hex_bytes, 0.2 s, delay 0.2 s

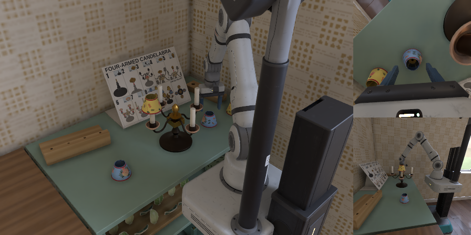R 154 837 1310, 0 100 0, -98 0 -20, 74. Base. Camera 928, 0 56 83, 100 1 0

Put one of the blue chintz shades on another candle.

7ED80F90280080080F6CD800800800
